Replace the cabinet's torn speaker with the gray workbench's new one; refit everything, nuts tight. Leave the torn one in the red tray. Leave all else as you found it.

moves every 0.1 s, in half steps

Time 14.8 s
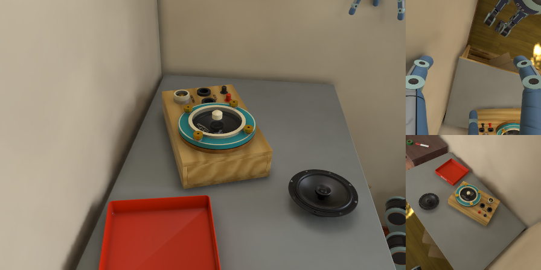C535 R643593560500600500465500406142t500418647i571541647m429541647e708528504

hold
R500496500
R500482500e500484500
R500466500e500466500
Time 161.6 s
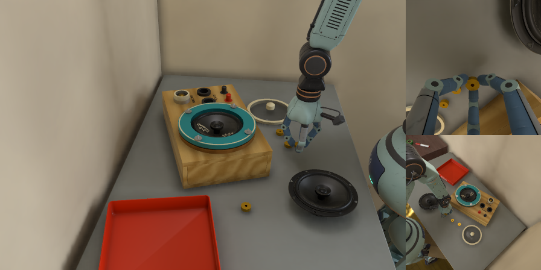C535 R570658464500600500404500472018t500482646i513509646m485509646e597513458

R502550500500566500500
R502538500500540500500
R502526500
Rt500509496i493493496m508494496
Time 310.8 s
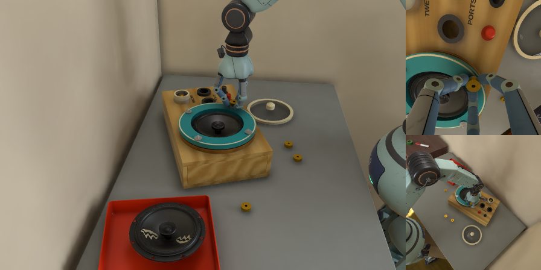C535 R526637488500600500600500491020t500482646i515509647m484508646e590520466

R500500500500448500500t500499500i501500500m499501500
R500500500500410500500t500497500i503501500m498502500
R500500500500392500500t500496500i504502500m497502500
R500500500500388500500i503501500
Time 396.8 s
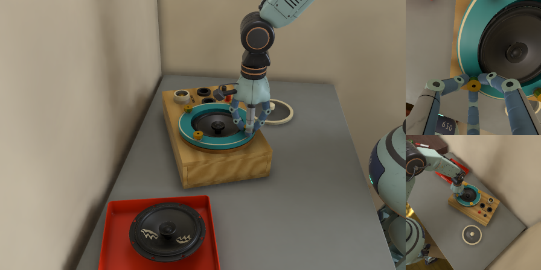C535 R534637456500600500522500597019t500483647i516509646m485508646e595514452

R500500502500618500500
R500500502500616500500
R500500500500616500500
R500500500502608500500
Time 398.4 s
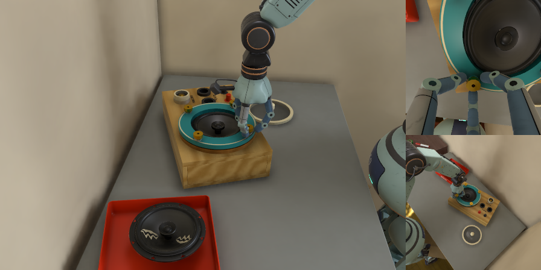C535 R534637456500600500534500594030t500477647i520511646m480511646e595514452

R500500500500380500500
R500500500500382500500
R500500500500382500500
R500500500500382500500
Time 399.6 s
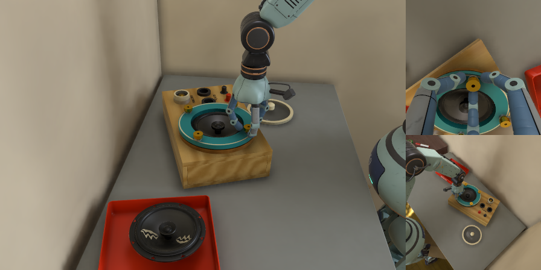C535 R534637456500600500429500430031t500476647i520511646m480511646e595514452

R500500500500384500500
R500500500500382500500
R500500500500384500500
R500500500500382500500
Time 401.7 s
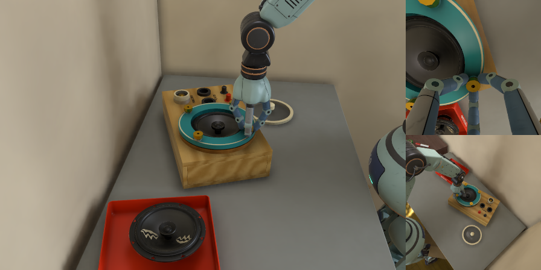C535 R534637456500600500569500427020t500482646i516508646m484510646e595514452

R500500498500616500500t500509496i488494494m511493495
R500498498500616500500
R500498500500618500500i489496494
R500500500500616500500i489496495
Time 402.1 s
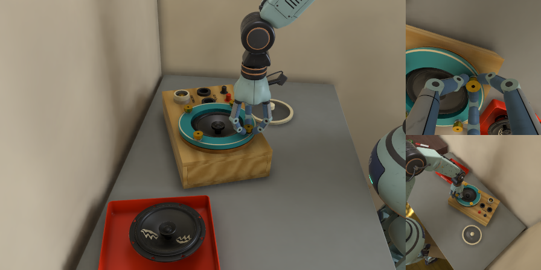C535 R534637456500600500487500401019t500483646i515507646m485510646e595514452

R500500500500616500500
R500498500500618500500
R500498500500618500500
R500498500500618500500
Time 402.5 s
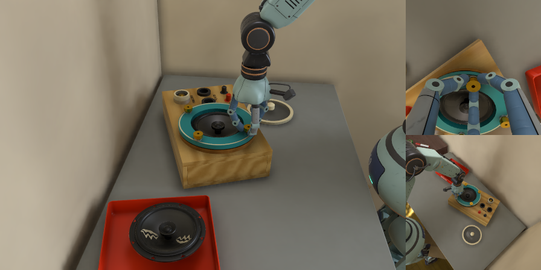C535 R534637456500600500415500447019t500483646i515507646m485510646e595514452

R500498500500616500500i488497495
R500498500500618500500
R500498500500618500500
R500498502500616500500
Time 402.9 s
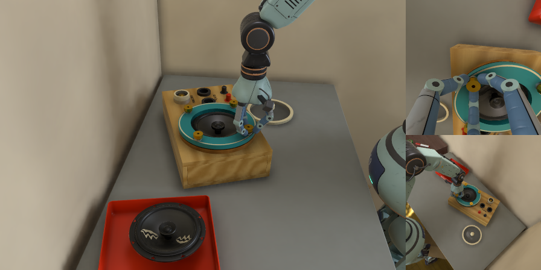C535 R534637456500600500406500533019t500483646i515508646m485510646e595514452

R500498502500618500500
R500498500500616500500
R500498502500618502500
R500498502500618502500
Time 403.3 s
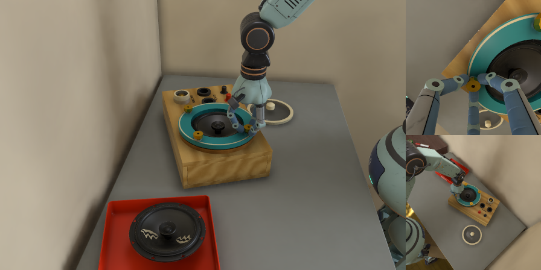C535 R534637456500600500467500594019t500483646i515508646m485509646e595514452

R502498500500618500500
R502498500500616500500m510495495
R502498500500616500500
R502498500500618500500
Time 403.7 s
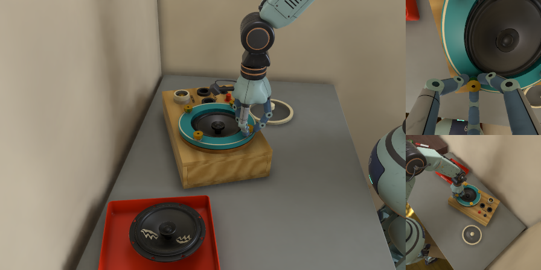C535 R534637456500600500552500585019t500483646i515508646m485510646e595514452

R502498500500618500500
R502498500500618500500
R502498500500610500500
R502498500500568500500
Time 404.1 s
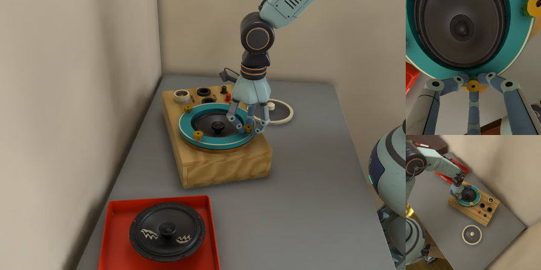C535 R534637456500600500598500520019t500483646i515508646m485510646e595514452

R502498500500524500500i488498494
hold
hold
R502498498500494500500t500506497i491498496m508496496
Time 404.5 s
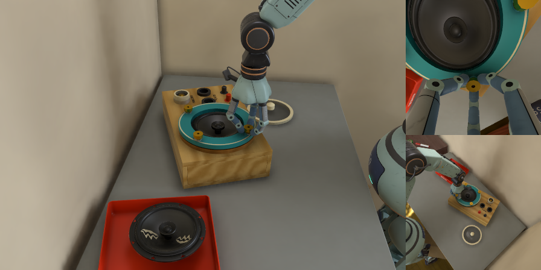C535 R534637456500600500599500516019t500483646i515508646m485510646e595514452

R502498498500482500500t500502499i497499499m503499499
R502498500500446500500t500499500i501500500m499501500
R502498500500406500500t500497500i503501500m497502500
R500498500500390500500t500496500i504502500m496502500
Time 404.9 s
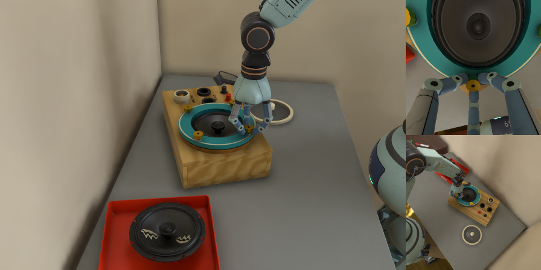C535 R534637456500600500579500561024t500480647i517509646m483511646e595514452

R500500500500386500500i503502500m497502500
R500500500500384500500i502502500m498501500
R500500500500386500500t500499500
R500500500500386500500t500499500m499500500
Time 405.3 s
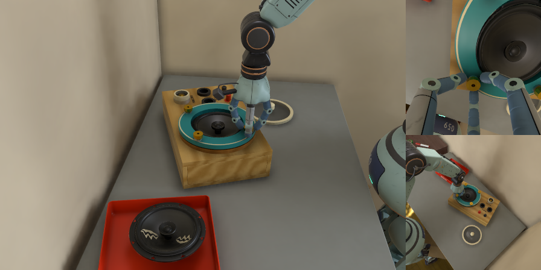C535 R534637456500600500504500600030t500477647i520511646m481512647e595514452

R500500500500386500500
R500500500500384500500i500501500
R500500500500386500500
R500500500500384500500
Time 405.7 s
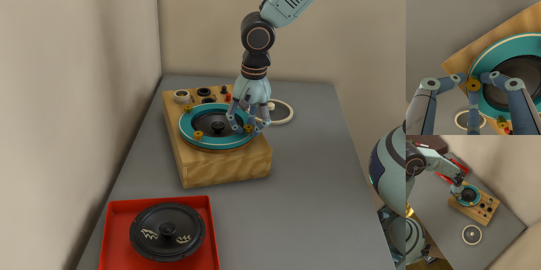C535 R534637456500600500426500567031t500477647i520512646m480512647e595514452

R500500500500386500500
R500500500500386500500
R500500500500386500500
R500500500500386500500
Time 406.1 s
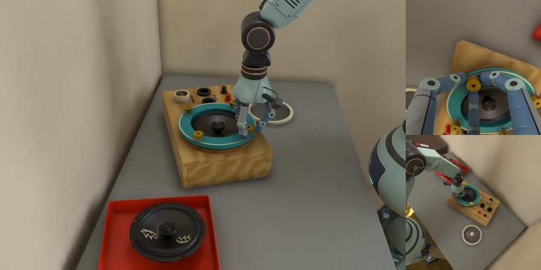C535 R534637456500600500401500487031t500477647i520512646m480512647e595513452

R500500500500388500500
R500500500500386500500
R500500500500388500500
R500500500502386500500
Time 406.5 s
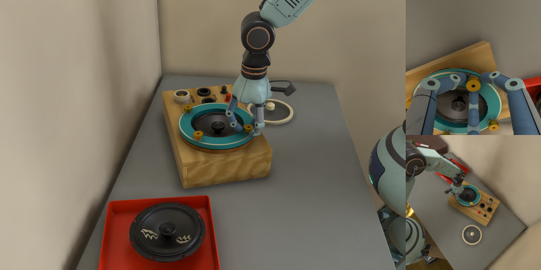C535 R534637456500600500446500416031t500477647i520512646m480512647e595514452

R500500500502384500500
R500500500500388500500
R500500500500388500500
R500500500500388500500
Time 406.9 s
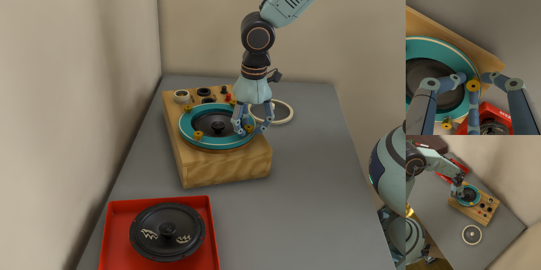C535 R534637456500600500530500405031t500477647i520512646m480512647e595514452

R500500500500394500500
R500500500500436500500
R500500500500476500500
hold
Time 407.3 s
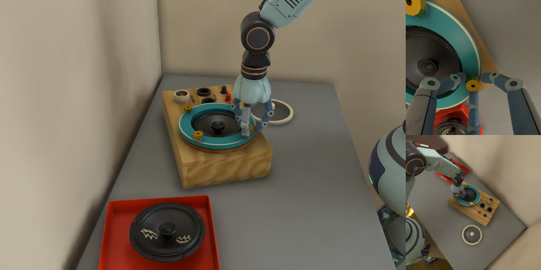C535 R534637456500600500565500424031t500477647i520512646m480512647e595514452

hold
R500500500500502500500t500505500i496498500m504497500
R500500500500504500500
R500500500500508500500t500505500i496498500m504497500
R500500500500518500500t500501500i496497500m504497500
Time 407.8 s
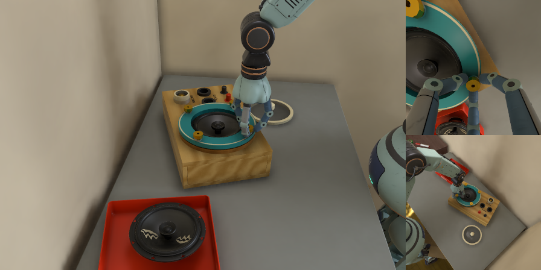C535 R534637456500600500562500422023t500481647i516510646m483510647e595514452

R500500500500556500500i496497500m500499500
R500500500500594500500t500502499i499499499m502499499
R500500500500610500500t500506498i495498497m506496497
R500500500500614500500t500509496i491497495m510494495
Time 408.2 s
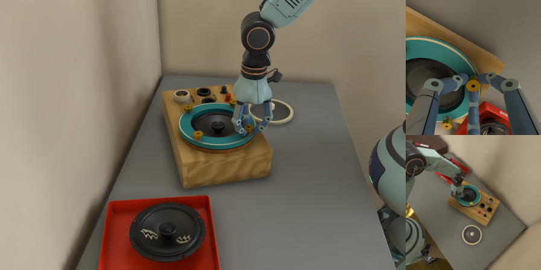C535 R534637456500600500508500400021t500482647i516508646m484510647e595514452

R500500500500616500500t500509496i488496495m512492494
R500500500500614500500i489496495m511492494
R498500500500614500500
R498500500500612500500
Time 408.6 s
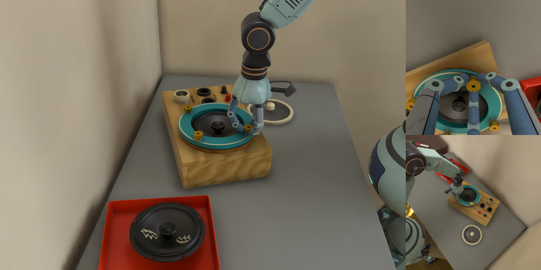C535 R534637456500600500428500430019t500483646i515508646m485510646e595514452

R500500500500614500500i488497495
R500500500500614500500
R500500500500614500500
R500500500500614500500
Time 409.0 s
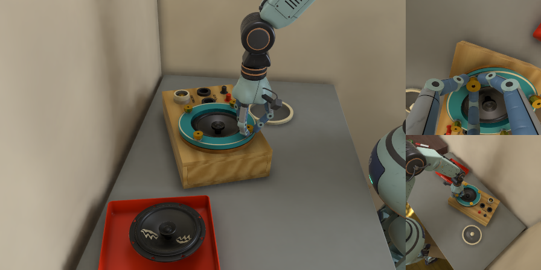C535 R534637456500600500400500509019t500483646i515508646m485510646e595514452

R500500502500614500500
R500500502500612500500
R500500502500612500500
R500500502500614500500
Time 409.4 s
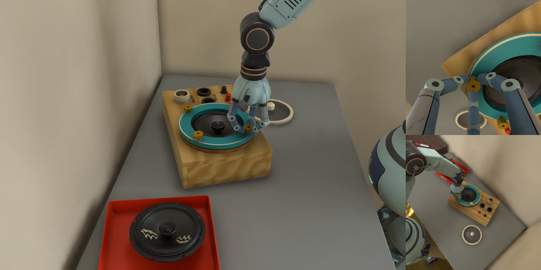C535 R534637456500600500443500582019t500483646i515508646m485509646e595514452

R500500502500614500500i488498495m510492494
R502500500500616500500
R502500500500614500500
R502500500500612500500
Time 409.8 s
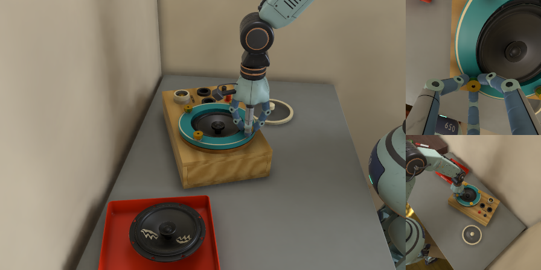C535 R534637456500600500526500597019t500483646i515508646m485509646e595514452

R502500500500614500500
R502500500500616500500
R502500500500614500500
R502500500500606500500
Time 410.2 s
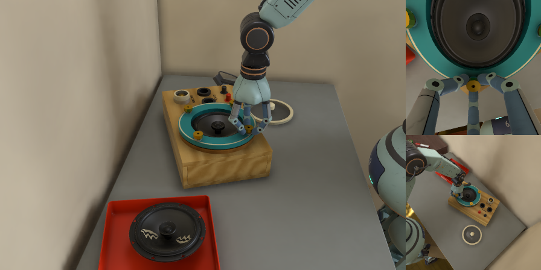C535 R534637456500600500591500542019t500483646i515508646m485509646e595514452

R502500500500564500500
R502500498502522500500
hold
Ri487498495
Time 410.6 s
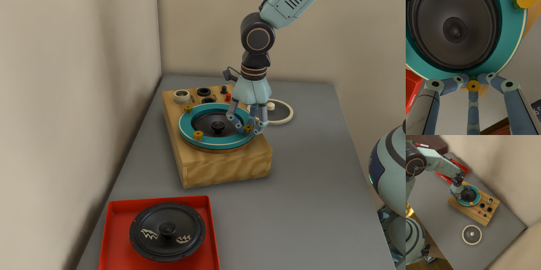C535 R534637456500600500599500514019t500483646i515508646m485509646e595514452

Rt500506498i491498496m508494496
R502500498498494500500t500502499i497500499m503498499
R502500498498484500500t500499500i501500500m499501500
R502500500500448500500t500497500i503502500m497502500
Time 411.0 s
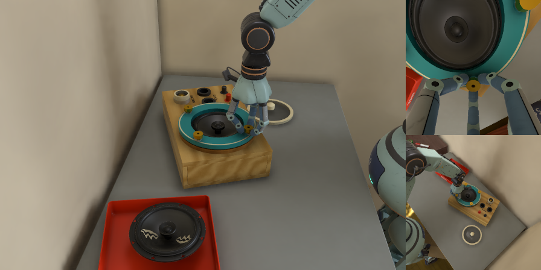C535 R534637456500600500598501519021t500481647i516509646m484509647e595514452

R500500500502414500500t500496500i503502500m496502500
R500500498500398500500
R500500500500398500500i502501500
R500500500500396500500t500499500i502501500
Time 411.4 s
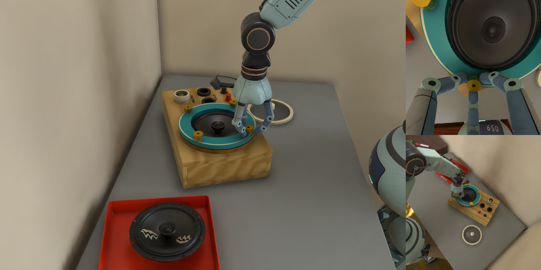C535 R534637456500600500561500579028t500478647i519510646m480511647e595514452

R500500500500396500500
R500500500500396500500t500499500i501501500
R500500500500398500500
R500500500500396500500
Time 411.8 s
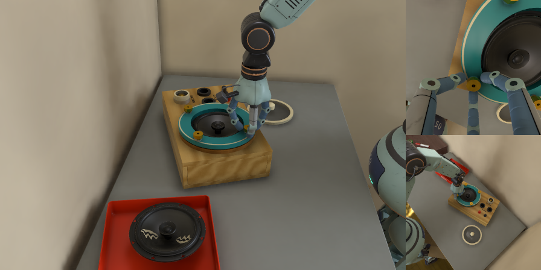C535 R534637456500600500487500599030t500477647i520511646m480511647e595514452

R500500500500396500500
R500500500500398500500
R500500500500398500500
R500500500500396500500
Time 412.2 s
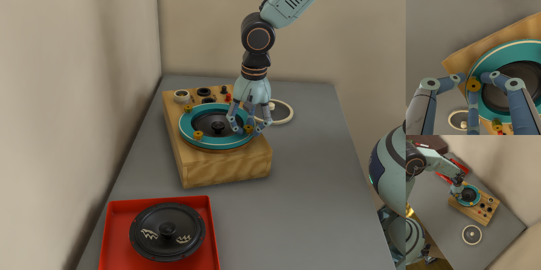C535 R534637456500600500420500560030t500477647i520512646m480511647e595514452

R500500500500398500500
R500500500500398500500
R500500500500404500500
R500500500500440500500
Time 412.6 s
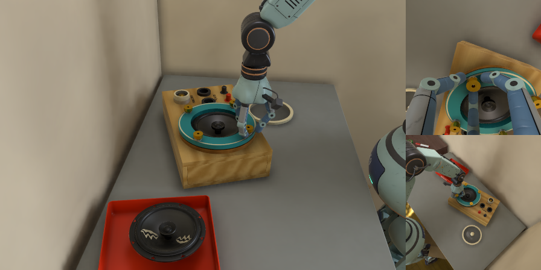C535 R534637456500600500401500489030t500477647i520512646m480511647e595514452

hold
hold
R500500500502500500500
hold
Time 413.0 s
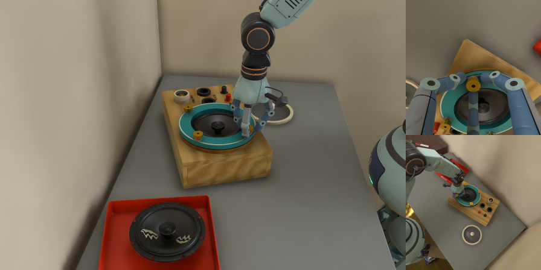C535 R534637456500600500402500479030t500477647i520512646m480511647e595514452

hold
Rt500505500i496498500m505497500
R500500500500504500500
R500500500500508500500t500505500i496498500m505497500
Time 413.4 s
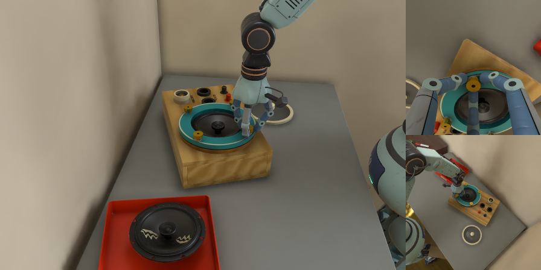C535 R534637456500600500402500480024t500480647i518510646m483510647e595514452

R500500500498518500500t500505500i496498500m505497500
R500500500498556500500t500500499i496498500m501500499
R500500500500596500500t500502499i498499499m504497498
R500502500500614500500t500506497i494497496m508494495
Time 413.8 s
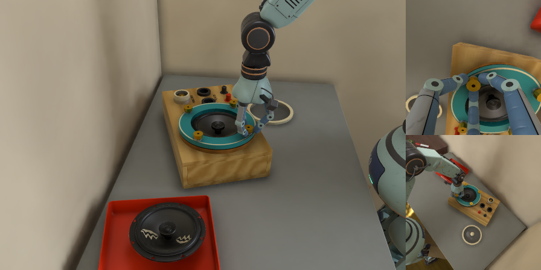C535 R534637456500600500402500522021t500481646i516509647m484510647e595514452

R500502500500616500500t500509496i489495494m512492493
R500500500500616500500
R500500500500618500500m511492494
R500500500500616500500i489496495
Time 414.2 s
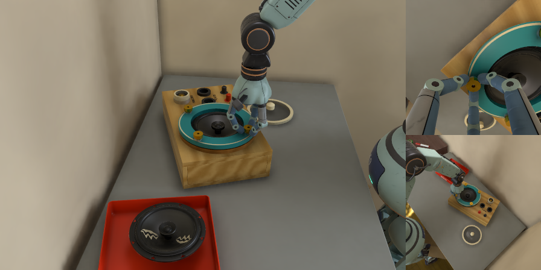C535 R534637456500600500456500590019t500483646i516508646m485509646e595514452

R500498500500616500500
R500500500500616500500
R500500500500620500500t500507497i489497495m509492495
R500498500500618500500t500506498i490499496m508492496
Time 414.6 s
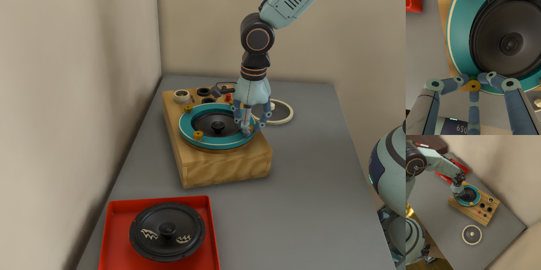C535 R534637456500600500543500590019t500483646i516507646m486510646e595514452

R500500500500616500500t500505498m506492496
R500500500500618500500i490500497m506491496
R500500500500610500500m505490496
R500500500500568500500t500507497i491499496m505488496
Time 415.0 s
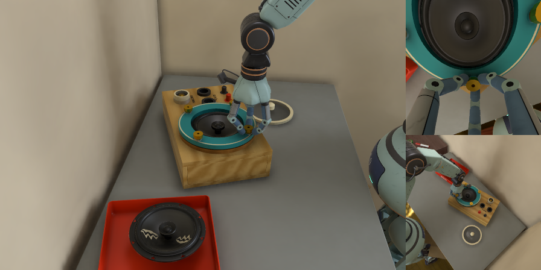C535 R534637456500600500597500526019t500482646i516508646m487511646e595514452

Rt500508497i489498496m505487496
R500500500500498500500t500509496i488498495m505486495
R500500500500496500500m505485494
hold
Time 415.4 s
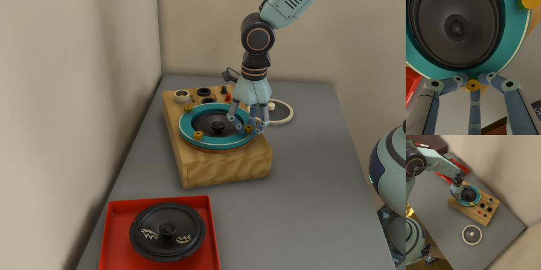C535 R534637456500600500598500519019t500482646i515508646m488511646e595514452

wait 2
Rt500508497i490498496m506490496
R498500500500500500500t500504498i495499498m502495498
Rt500499500i501500500m499500500
R500498500500498500500t500497500i502501500m497501500
R500484500500490500500t500495500i503502500m496501500
R496470502500478500500t500494500i505504500m492501500
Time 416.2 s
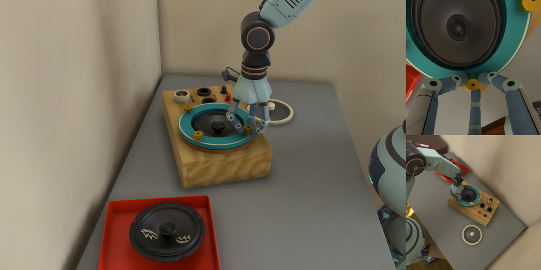C535 R534636456500600500597500522025t500479646i518509646m486513646e596513452

R484466510500448500500t500496500i504503500
R470468519500418500500m495500500
R461478525500404500500
R455486529500400500500m499499500
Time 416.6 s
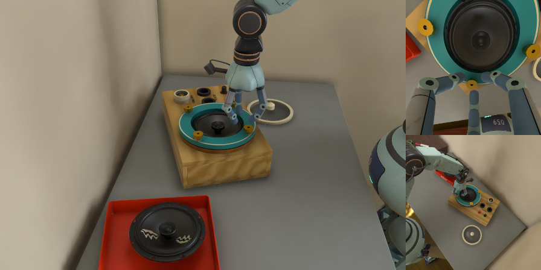C535 R528629460500600500571500570034t500475646i522512646m479513646e596513453

R451492531500400500500m499499500
R451494531500400500500
R451496531500400500500
R451498531500398502500
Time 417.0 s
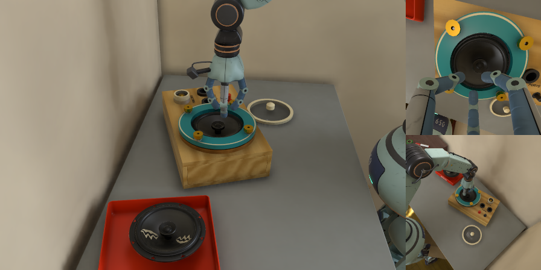C535 R517627467501600500503500600034t500475646i522512646m479512646e589519456

R451502531500398502500
R451502531500398500500
R451504531500398500500
R451508531500400502500
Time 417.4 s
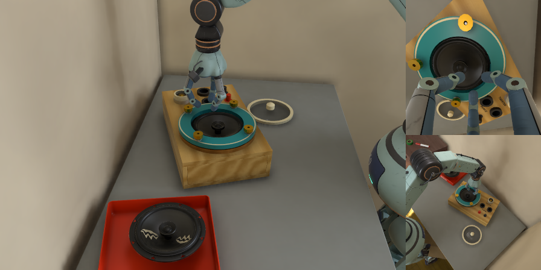C535 R506627474501600500431501573034t500475646i522512646m478512646e581526460

R453510531500400502500
R453510529500400502500
R461510525500416502500
R470510519502436500500
